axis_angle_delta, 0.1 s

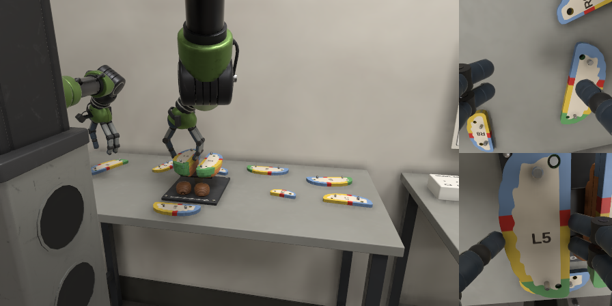R 578 3 112, 2 -1 -100, 0 -100 1, 55, tips 0 -36 145, 12 36 147, -12 36 147. L 595 295 112, 0 0 -100, 40 91 0, 72, tips 0 45 145, 12 -44 146, -12 -44 147. Base. Camera -372 -348 452, 93 20 -32, 21 -98 0

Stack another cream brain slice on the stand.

right position: -0.1 -0.1 0.0; gripper: 5.6; thumb: 0.0 -0.1 0.0; index: 0.0 0.2 0.0; middle: 0.0 0.2 0.0
left position: 0.0 0.0 0.0; gripper: 7.3; thumb: 0.0 0.1 0.0; index: 0.0 0.0 0.0; middle: 0.0 0.0 0.0
base: 0.0 0.0 0.0
